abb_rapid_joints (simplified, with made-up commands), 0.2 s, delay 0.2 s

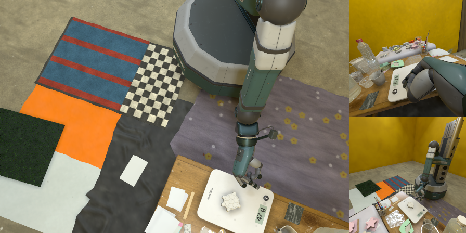R joints -67 76 87 -47 69, 286 646 67, -27 79 -55, 95 32 0, 0, tips 22 45 82, 17 49 125, 6 44 75. Torso joints 282. Camera 546 609 1003, -11 -28 -95, -92 39 -1
MoveAbsJ [-67.2,76.0,87.4,-47.3,69.3], v10, fine, tool0;
g_MoveTo 0.0;
Set_thumb [22.2,45.2,81.9];
Set_index [17.0,49.2,125.0];
Set_middle [6.1,43.7,74.8];
Set_torso [282.3];

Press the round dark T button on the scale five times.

MoveAbsJ [-69.8,82.2,76.0,-42.2,69.3], v300, fine, tool0;
Set_thumb [21.3,43.8,80.6];
Set_index [17.0,48.0,124.5];
Set_middle [6.2,43.7,74.0];
